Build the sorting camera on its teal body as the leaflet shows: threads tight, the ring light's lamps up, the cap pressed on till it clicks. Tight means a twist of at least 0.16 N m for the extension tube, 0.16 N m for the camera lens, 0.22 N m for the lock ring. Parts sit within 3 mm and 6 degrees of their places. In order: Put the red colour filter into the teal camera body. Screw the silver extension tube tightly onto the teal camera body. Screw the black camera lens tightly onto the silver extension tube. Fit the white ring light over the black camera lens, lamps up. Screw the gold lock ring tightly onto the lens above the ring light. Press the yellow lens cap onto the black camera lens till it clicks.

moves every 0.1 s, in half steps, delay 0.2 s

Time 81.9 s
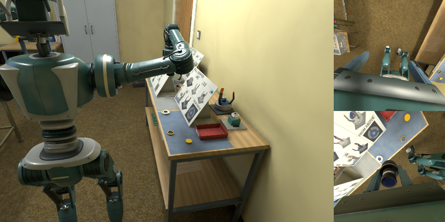C529 R507583517500600500468500405045e517547444 L330565515500600501599500517110e276522465

B509475475
B511471471
B512468468
B512466466
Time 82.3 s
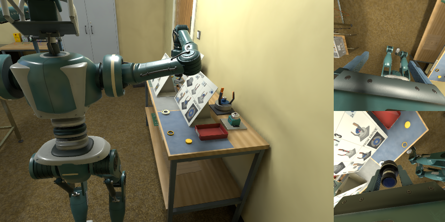C529 R523583513500600500461500408045e527547440 L346565524500600501600500510110e288522478

B512466465
B511467466
B510469469
B510472472
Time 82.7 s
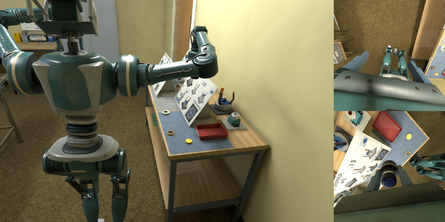C529 R546583506500600500451500413045e541547433 L371565536500600500600500499110e308522496

B509477476
B507482482
B504488488
hold
